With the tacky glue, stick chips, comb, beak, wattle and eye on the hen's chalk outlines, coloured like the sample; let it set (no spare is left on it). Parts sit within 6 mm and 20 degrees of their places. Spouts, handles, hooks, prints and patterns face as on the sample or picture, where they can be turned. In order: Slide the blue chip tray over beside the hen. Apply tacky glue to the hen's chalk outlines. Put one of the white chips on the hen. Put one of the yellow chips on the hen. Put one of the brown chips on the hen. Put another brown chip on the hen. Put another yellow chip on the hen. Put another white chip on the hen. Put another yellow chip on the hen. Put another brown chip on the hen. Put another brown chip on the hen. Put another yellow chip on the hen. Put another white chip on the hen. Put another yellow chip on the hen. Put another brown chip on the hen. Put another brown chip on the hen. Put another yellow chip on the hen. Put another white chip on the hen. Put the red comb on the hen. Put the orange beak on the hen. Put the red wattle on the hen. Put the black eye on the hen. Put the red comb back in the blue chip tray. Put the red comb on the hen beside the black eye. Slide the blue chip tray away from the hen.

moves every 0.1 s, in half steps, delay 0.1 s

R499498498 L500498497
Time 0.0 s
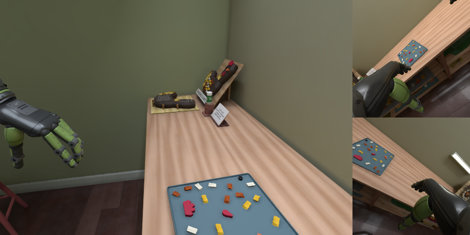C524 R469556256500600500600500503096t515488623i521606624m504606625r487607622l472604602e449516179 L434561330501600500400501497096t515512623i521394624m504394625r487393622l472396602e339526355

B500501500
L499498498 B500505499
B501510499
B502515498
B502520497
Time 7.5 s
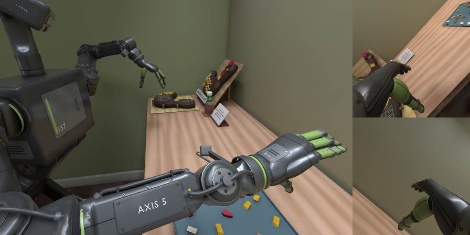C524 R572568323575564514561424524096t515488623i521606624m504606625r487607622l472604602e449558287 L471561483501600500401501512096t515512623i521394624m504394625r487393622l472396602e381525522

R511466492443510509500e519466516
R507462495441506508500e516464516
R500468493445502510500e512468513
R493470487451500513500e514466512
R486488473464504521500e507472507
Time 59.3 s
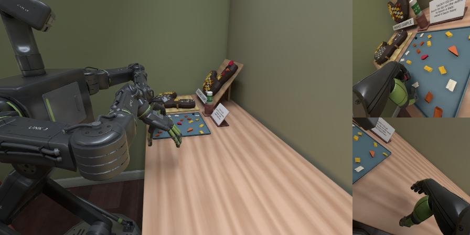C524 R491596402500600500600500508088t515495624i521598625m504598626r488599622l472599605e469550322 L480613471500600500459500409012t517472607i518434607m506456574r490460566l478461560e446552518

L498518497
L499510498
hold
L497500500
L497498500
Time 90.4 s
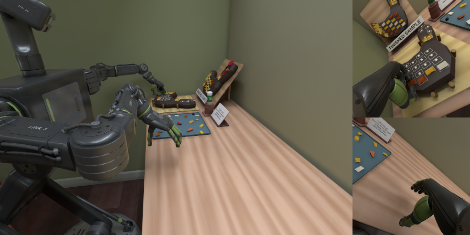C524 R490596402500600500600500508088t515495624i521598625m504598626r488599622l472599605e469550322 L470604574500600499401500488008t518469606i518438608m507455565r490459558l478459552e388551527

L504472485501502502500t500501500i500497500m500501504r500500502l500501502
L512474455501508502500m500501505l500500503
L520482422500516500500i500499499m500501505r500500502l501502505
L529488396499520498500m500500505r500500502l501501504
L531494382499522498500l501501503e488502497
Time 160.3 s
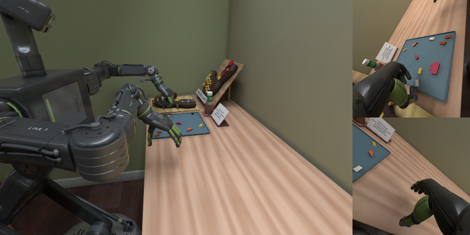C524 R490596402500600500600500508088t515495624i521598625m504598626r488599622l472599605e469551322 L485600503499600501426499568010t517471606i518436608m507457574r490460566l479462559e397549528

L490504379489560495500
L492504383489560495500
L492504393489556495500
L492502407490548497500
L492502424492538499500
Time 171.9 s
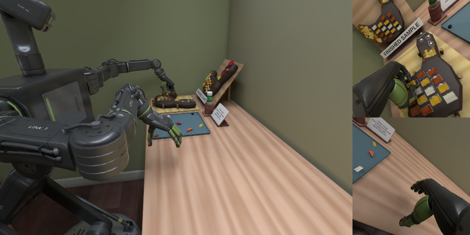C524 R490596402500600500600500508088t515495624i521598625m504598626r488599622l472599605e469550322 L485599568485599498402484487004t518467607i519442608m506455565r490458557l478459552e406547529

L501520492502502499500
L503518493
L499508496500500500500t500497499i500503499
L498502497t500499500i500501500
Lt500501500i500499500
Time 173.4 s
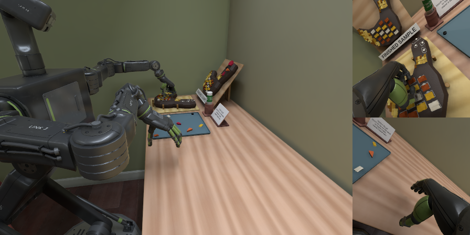C524 R490596402500600500600500508088t515495624i521598625m504598626r488599622l472599605e469550322 L487599553489599499403489479010t518470607i518436608m506456570r490461561l479461555e397545528

L503498370500478490500m500500502l500500503e468498496
L503500370502478489500m500500502r500500502l500500503e483500497
L503506374503480490500m500500502r500500502l500500502
L504512382501480492500r500500502
L504512399500484493500
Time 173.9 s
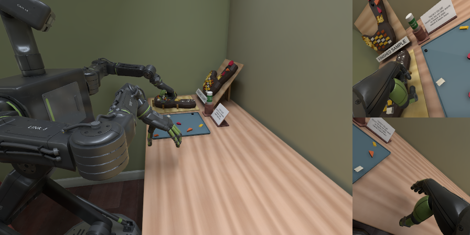C524 R490596402500600500600500508088t515495624i521598625m504598626r488599622l472599605e469550322 L488600522496600500408497462010t518470607i517435608m506456574r490460565l479461559e392544528

L501510423501488494500
L500508448500490497500
L499504468499494498500
L500500486499498498500
hold
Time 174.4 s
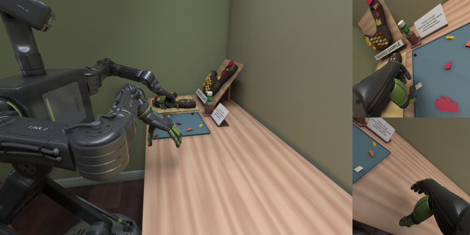C524 R490596402500600500600500508088t515495624i521598625m504598626r488599622l472599605e469550322 L489603506500600500412500453010t518470607i517435608m506456574r490460566l479461559e399545529

hold
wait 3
L498514501500496500500
L498532504500494500500
L496544505500494500500
L496548505501494502500
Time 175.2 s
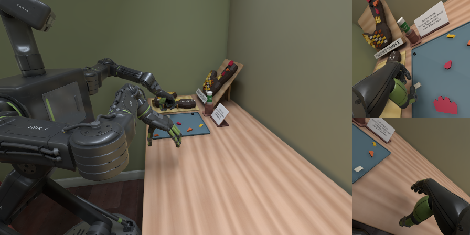C524 R490596402500600500600500508088t515495624i521598625m504598626r488599622l472599605e469550322 L489608507500600500413500450010t518470607i517435608m506456574r490460566l479461559e400545529

L497540502
L497526500
L499514498
L499506498t500495500i501505500
L499500498
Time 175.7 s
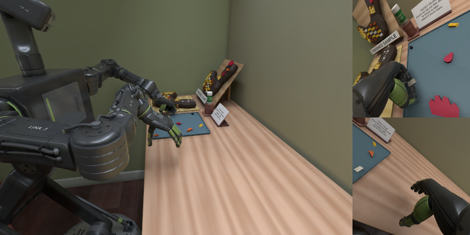C524 R490596402500600500600500508088t515495624i521598625m504598626r488599622l472599605e469550322 L489617508499600500414499449010t518470607i518435608m506456574r490460566l479461559e403545529

Li501505500
Li500505500
Lt500502499i500502499
Lt500499498i500503498m500500497r500500497l500499498
L497496500l501500497
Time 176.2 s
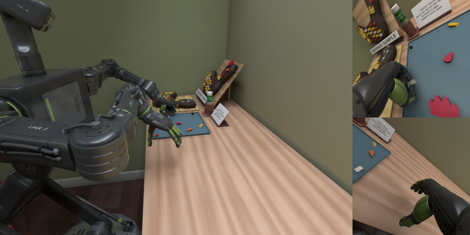C524 R490596402500600500600500508088t515495624i521598625m504598626r488599622l472599605e469550322 L489616508499600500414500449004t517467607i518441608m506456574r490460566l479461559e403545529

L498480501t501496498i501503499m500500497r500500497l501500497
L500458503m500500497r500500497l501499498e483504500
L499430516500502500500t500497499m500500497r500500497l500500498
L500412534498506501500i500504499m500500497r500500497l500500498
L499430567498512504500t500497499m500500497r500500497l500500498
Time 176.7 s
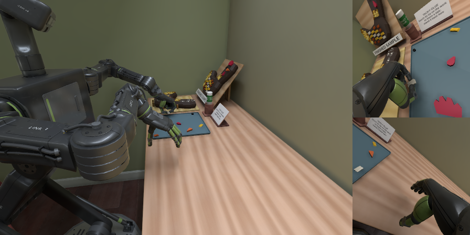C524 R490596402500600500600500508088t515495624i521598625m504598626r488599622l472599605e469550322 L489606511499600500414499450003t518466606i519441608m506456569r490460561l479460555e397545528

L498460597497516507500
L498482617496520508500t500496499i501504498m500500497r500499498l500499498e483502497
L499494626496522508500e500508500
L498498627499522508500e517506503
L497498626499524508500r499498499l500499499e532506504
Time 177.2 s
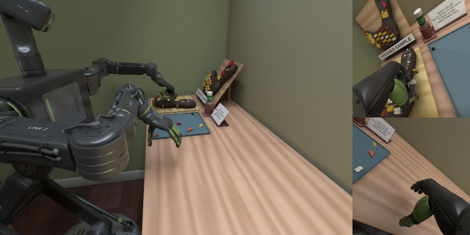C524 R490596402500600500600500508088t515495624i521598625m504598626r488599622l472599605e469550322 L488598540493600497407492465003t518466606i518441608m506456565r490459558l479460552e394545528

L497498623499522508500e551510505
L498498614500520507500
L498496597502518506500
L496496577502514506500
L496500550501510504500
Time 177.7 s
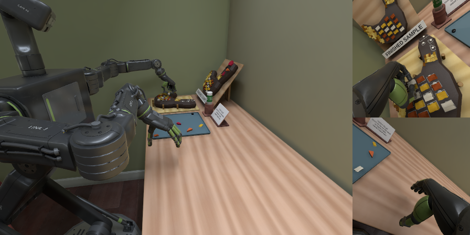C524 R490596402500600500600500508088t515495624i521598625m504598626r488599622l472599605e469550322 L488598570486599497402486484003t518466606i519441608m506456565r490457557l478459552e410547529

L497502527502506503500
L497500512
hold
hold
hold
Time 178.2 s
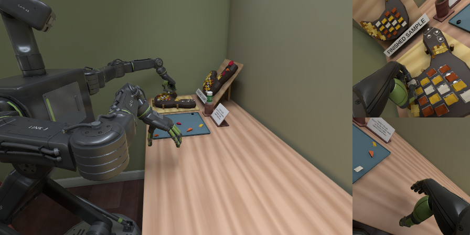C524 R490596402500600500600500508088t515495624i521598625m504598626r488599622l472599605e469550322 L487599576484599498402484487003t518466606i519441608m506456565r490457557l478459552e414547528

L497510500
L497522500
L497520500
L499510498500500497500t500498499
L498502497t500499500i500501500
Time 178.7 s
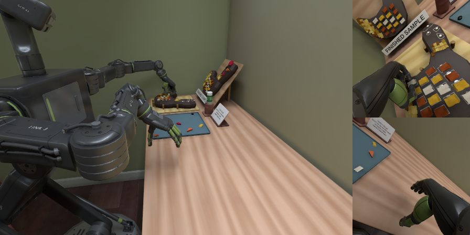C524 R490596402500600500600500508088t515495624i521598625m504598626r488599622l472599605e469550322 L487603577485599498402484487003t518466606i519441608m506456565r490457557l478459552e414547528

Lt500501500i500499500
Lt500503500i500497500
hold
L499498498
L499496498
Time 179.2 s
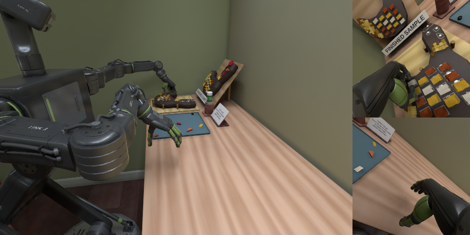C524 R490596402500600500600500508088t515495624i521598625m504598626r488599622l472599605e469550322 L487603577485599498402485487007t518469606i519439608m506456565r490457557l478459552e414547528

L498484494
L497474485t500507500i499493500m500500502r500501501l500501501
L495474455t499509501i498489500m500501505r500502503l501502503
L490482421t499508501m500500506r500502504l501502503
L486492394499502498500t499504500m500500506r500501507l501501505
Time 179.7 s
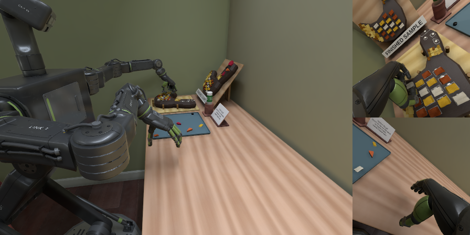C524 R490596402500600500600500508088t515495624i521598625m504598626r488599622l472599605e469550322 L487599567485599499402485487020t517477607i517429608m506457569r490459560l479460554e406546529

L487496382m500500505e434496498
L486498374499502498500r500500504l500500503e445496495
L488498373500504497500r500500502l500500502e452498495
L485500373499504498500e467494494
L487500372e478494496
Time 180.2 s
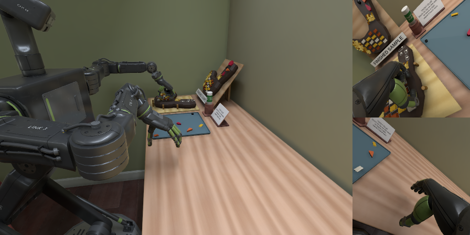C524 R490596402500600500600500508088t515495624i521598625m504598626r488599622l472599605e469550322 L483599538486599500402486489022t516478607i517428608m506457574r490460565l478461559e393545528

L486504374499502498500
L487508376498504497500
L487510379
L488508388499502498500
L490506407499502498500
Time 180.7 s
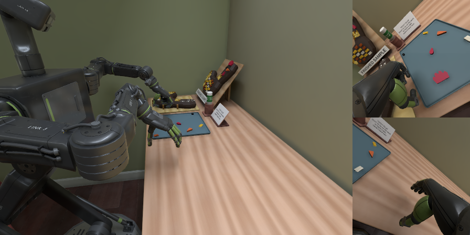C524 R490596402500600500600500508088t515495624i521598625m504598626r488599622l472599605e469550322 L480601505488599500401488492022t516478607i517428608m506457574r490460566l478461559e390543527

L492504427
L494502450e520510503
L495500469
L498500484
hold
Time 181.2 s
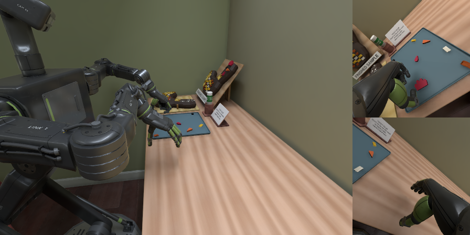C524 R490596402500600500600500508088t515495624i521598625m504598626r488599622l472599605e469550322 L479603490488599499401488492022t516478607i517428608m506457574r490460566l479461559e396544528

hold
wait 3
L497498500
hold
hold
hold
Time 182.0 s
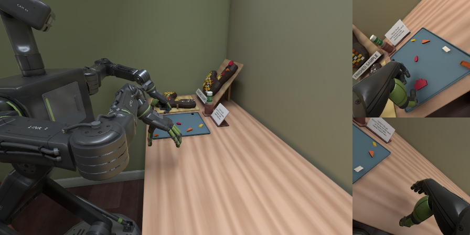C524 R490596402500600500600500508088t515495624i521598625m504598626r488599622l472599605e469550322 L479603490488599499401488492022t516478607i517428608m506457574r490460566l479461559e396544528

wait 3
L499514496
L498530494500502500500
L500544493
L500550493
L498544494
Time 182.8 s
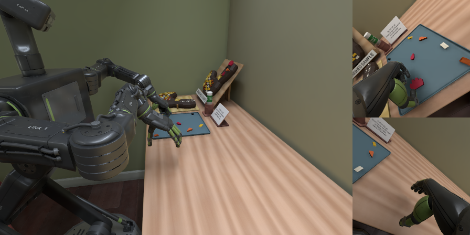C524 R490596402500600500600500508088t515495624i521598625m504598626r488599622l472599605e469550322 L479612489488599499401488493022t516478607i517428608m506457574r490460566l478461559e399544529

L497530495
L498518497
L496512498
L496510498
hold
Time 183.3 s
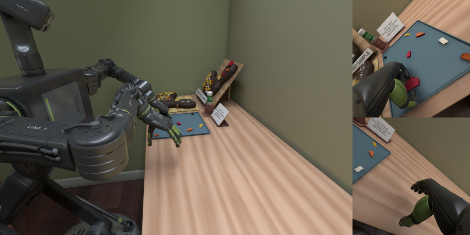C524 R490596402500600500600500508088t515495624i521598625m504598626r488599622l472599605e469550322 L479617489489599499401489493021t516478607i517429606m506457574r490460566l479461559e400544529

Li499498503
Li499497503
hold
L495502496i499496504
L494496495t501495500i500502503
L495496496i500504501
Li501505500
Lt500497500i501506500
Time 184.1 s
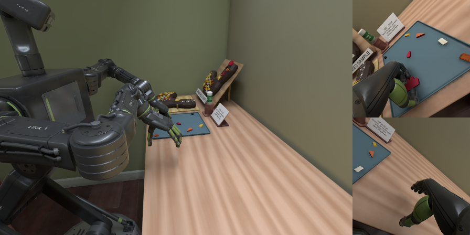C524 R490596402500600500600500508088t515495624i521598625m504598626r488599622l472599605e469550322 L479616488488599499401488493016t517475607i517431608m506457574r490460566l478461559e400544529

Lt499502500i500501500
Lt500499499i501503499m500500499r500500499l500500499
L499496498i500503498m500500497r500500497l501500497
L501484502t501496499i501504499
L507470507i500504499m500500497r500500497
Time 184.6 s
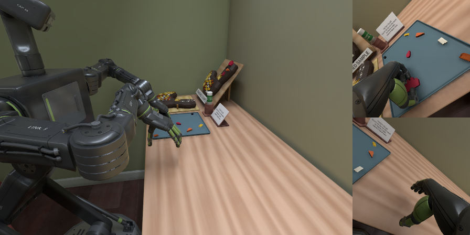C524 R490596402500600500600500508088t515495624i521598625m504598626r488599622l472599605e469550322 L479616488488599499401488493014t517474606i517434608m506457572r490460564l479461557e400544529

L530466528m500500497r500500497l501499498
L552468552500498500500m500500497l500500498
L571466572t500496498m500500497r500500497l500500498
L581462585502498499500m500500497l500499498
L585460587502496499500
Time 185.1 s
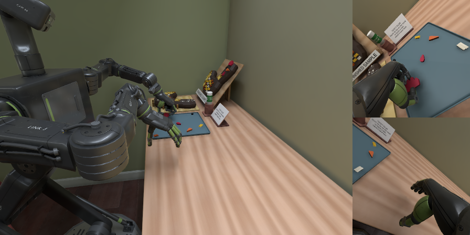C524 R490596402500600500600500508088t515495624i521598625m504598626r488599622l472599605e469550322 L491607502488599499401488492014t517474607i517434608m506457568r490460560l479461554e405545529

L583462585i501505498m500499498r500499498
L585466587503498500500
L583472588503496500500
L582482587
L578490584502496499500m500500499r500499499l500499499
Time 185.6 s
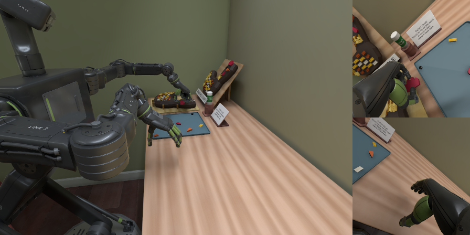C524 R490596402500600500600500508088t515495624i521598625m504598626r488599622l472599605e469550322 L512599523487599498401487490014t517474607i517434608m506456565r490459558l479459553e420547528

L566496571
L550500555e565502478
L531502537504498499500
L517502520
L506504508
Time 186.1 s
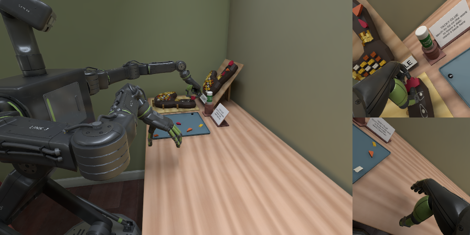C524 R491596402500600500600500508088t515495624i521598625m504598626r488599622l472599605e469550322 L529599541488599498402487488014t517474607i517434608m506456564r490458557l478458552e440549521

hold
hold
hold
hold
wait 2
L499506498500502500500
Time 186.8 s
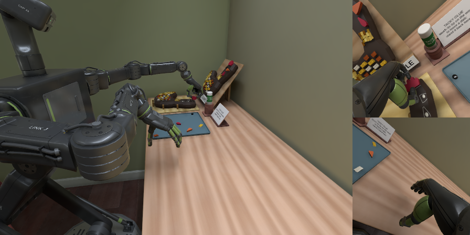C524 R490596402500600500600500508088t515495624i521598625m504598626r488599622l472599605e469550322 L530599542488599499402488487014t517474607i517434608m506456564r490458557l478458552e440549521

L499514498500506500500
L499514498
L498510497
L498504497
hold
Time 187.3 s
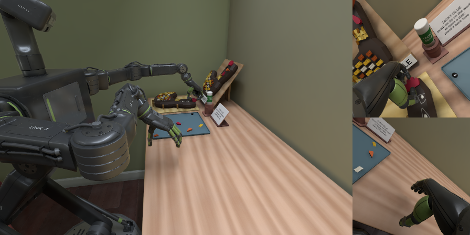C524 R490596402500600500600500508088t515495624i521598625m504598626r488599622l472599605e469550322 L530603542488599499401488490014t517474607i517434608m506456564r490458557l478458552e440550521

hold
L497502500
L497504500
Lt499497498
L498504497500500500500
hold
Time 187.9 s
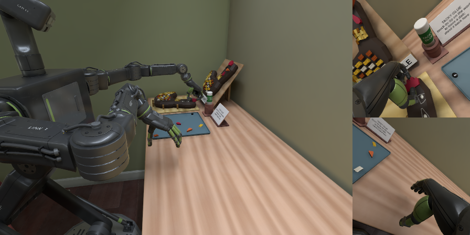C524 R490596402500600500600500508088t515495624i521598625m504598626r488599622l472599605e469550322 L530603542488599499401488490015t517474606i517433608m506456564r490458557l478458552e441551520

hold
L497500500
L497498500t500498499i501504499
Lt500499500i500501500
Lt500501500i500499500
Lt499503500i499497500
Lt500503500
